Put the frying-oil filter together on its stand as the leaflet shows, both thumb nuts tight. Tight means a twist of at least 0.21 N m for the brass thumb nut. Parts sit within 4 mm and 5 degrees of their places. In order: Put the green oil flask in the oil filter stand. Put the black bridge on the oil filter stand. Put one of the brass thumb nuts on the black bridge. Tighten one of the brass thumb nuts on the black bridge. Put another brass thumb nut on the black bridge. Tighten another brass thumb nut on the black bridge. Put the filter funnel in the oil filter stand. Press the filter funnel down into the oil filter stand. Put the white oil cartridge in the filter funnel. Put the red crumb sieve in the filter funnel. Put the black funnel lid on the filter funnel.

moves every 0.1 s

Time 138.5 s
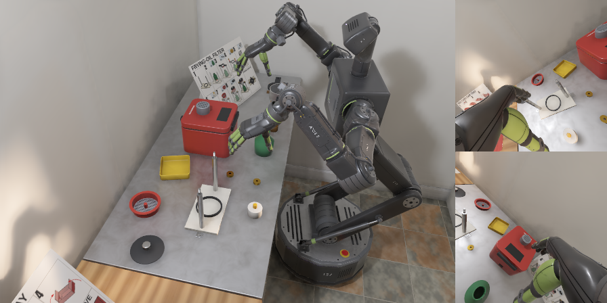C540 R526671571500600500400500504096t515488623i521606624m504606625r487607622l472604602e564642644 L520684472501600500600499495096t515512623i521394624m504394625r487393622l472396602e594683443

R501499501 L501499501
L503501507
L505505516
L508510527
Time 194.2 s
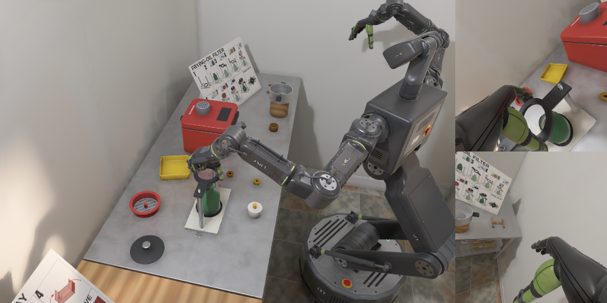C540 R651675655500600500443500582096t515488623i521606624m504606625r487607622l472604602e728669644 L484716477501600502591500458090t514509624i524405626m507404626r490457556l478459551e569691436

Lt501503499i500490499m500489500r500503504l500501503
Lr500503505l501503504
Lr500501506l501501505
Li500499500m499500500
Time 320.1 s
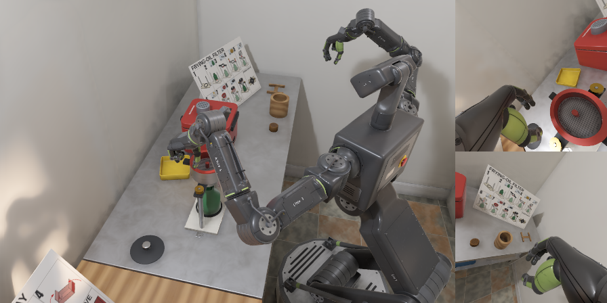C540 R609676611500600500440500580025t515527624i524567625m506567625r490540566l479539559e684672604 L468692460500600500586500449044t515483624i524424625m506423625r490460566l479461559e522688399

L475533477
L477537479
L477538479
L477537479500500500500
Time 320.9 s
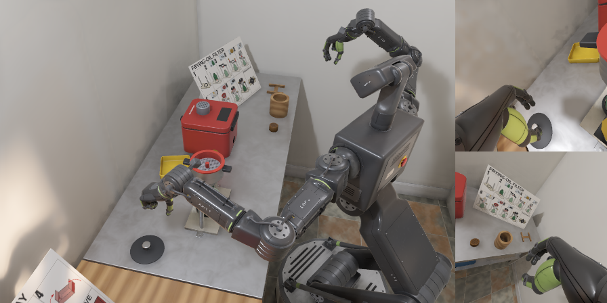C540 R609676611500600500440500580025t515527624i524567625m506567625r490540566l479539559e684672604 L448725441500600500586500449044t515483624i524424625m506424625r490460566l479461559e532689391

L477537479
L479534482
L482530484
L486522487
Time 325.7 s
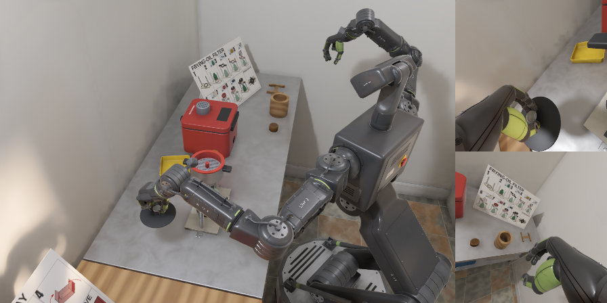C540 R609676611501600500440500580025t515527624i524567625m506567625r490540566l479539559e684672604 L448718442500600500586500449019t515471624i524439625m506436625r490459557l478459551e531689392

L519454518500500500500
L519454518
L519453518r500498499
L520454518
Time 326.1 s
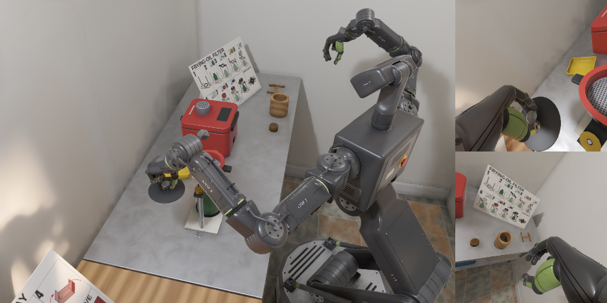C540 R609676611501600500440500580025t515527624i524567625m506567625r490540566l479539559e684672604 L456699449500600500586500450019t515471624i524439626m506436625r490457556l478459551e527689395

L522458520
L528470526
L534482532
L538492534
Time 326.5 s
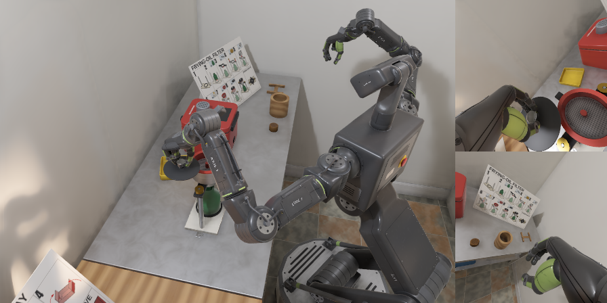C540 R609676611501600500440500580025t515527624i524567625m506567625r490540566l479539559e684672604 L468688461500600500586500450019t515471624i524439626m506436625r490457556l478459551e521688401

L539497535
L537499533
L532500530
L522506521
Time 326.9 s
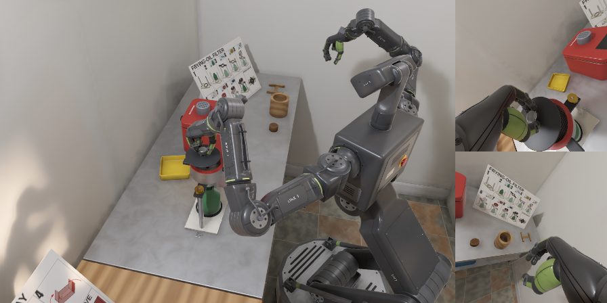C540 R609676611501600500440500580025t515527624i524567625m506567625r490540566l479539559e684672604 L483688475499600500586500449019t515471624i524439626m506436625r490457556l478459551e517688405

L512512510
L505509503
hold
hold
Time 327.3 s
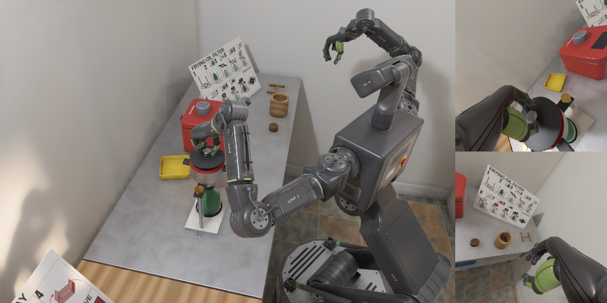C540 R609676611501600500440500580025t515527624i524567625m506567625r490540566l479539559e684672604 L485691477500600500586500449019t515471624i524439626m506436625r490457556l478459551e518688405

hold
L500500500
L500502500501500499500
L500503500
L500503500501500500500
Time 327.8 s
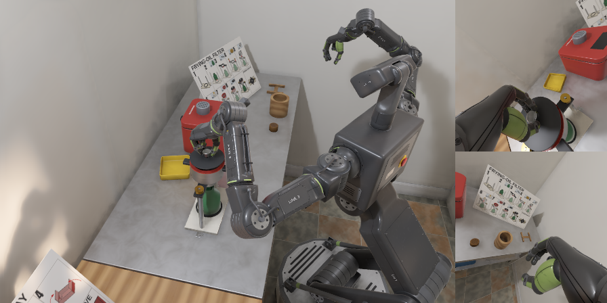C540 R609676611501600500440500580025t515527624i524567625m506567625r490540566l479539559e684672604 L485692477501600501586500449019t515471624i524439626m506436625r490457556l478459551e518688404

hold
hold
L501499500
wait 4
L501499499
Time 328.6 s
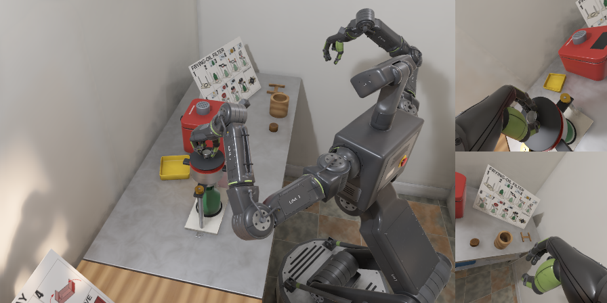C540 R609676611501600500440500580025t515527624i524567625m506567625r490540566l479539559e684672604 L485693477501600501586500449019t515471624i524439626m506436625r490457556l478459551e519688403

hold
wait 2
L500499500
L500500500
L500501500
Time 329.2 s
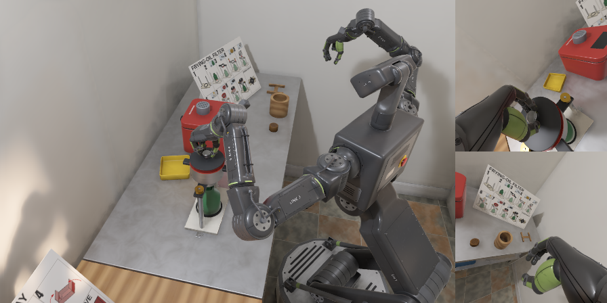C540 R609676611501600500440500580025t515527624i524567625m506567625r490540566l479539559e684672604 L484694477501600501586500449019t515471624i524439626m506436625r490457556l478459551e519688403

L501503500
L501504500
L501503500
L501503500
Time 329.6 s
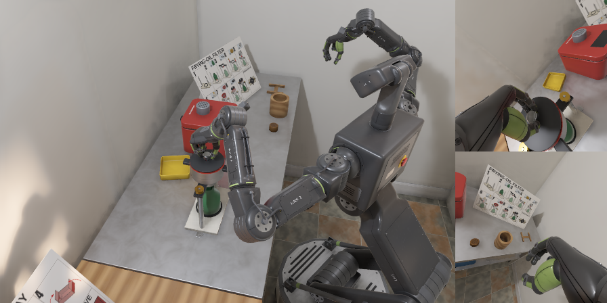C540 R609676611501600500440500580025t515527624i524567625m506567625r490540566l479539559e684672604 L485695476501600501586500449019t515471624i524439626m506436625r490457556l478459551e520689402

L501502500
L500502500t501484495i498509497
L500502500
L501499500
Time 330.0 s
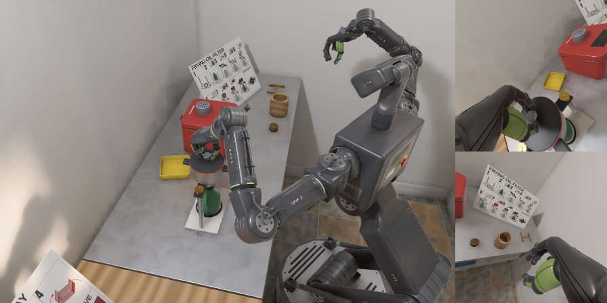C540 R609676611500600500440500580025t515527624i524567625m506567625r490540566l479539559e684672604 L485696477500600502586501449019t515471624i523439625m506436625r490457556l478459551e521689401

hold
hold
L500499500
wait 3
L499498500
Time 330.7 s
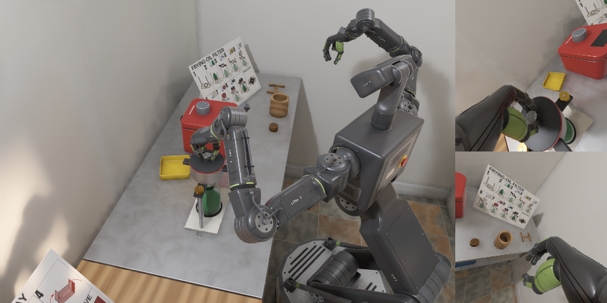C540 R609676611500600500440500580025t515527624i524567625m506567625r490540566l479539559e684672604 L485696476501600501586500449019t515471624i523439625m506436625r490457556l478459551e521689401

L499499501
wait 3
Lt501492498i499505499m500504499
Lt500501500i500501500m500501500
Lt500502500i500498500m500498500
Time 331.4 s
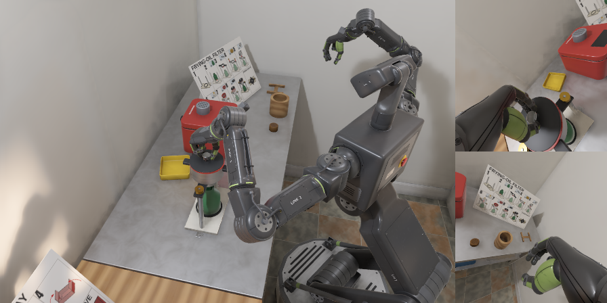C540 R609676611500600500440500580025t515527624i524567625m506567625r490540566l479539559e684672604 L484696477501600501586500449021t515473624i523438626m506435625r490457556l478459551e520689402

Lt500504500i500496500m500496500
Lt500509500i500487500m500489500r500501502l500501502
Lt500520500i500478500m500480500r500500504l501503503
Lt500515500m500484500r500501504l501502505
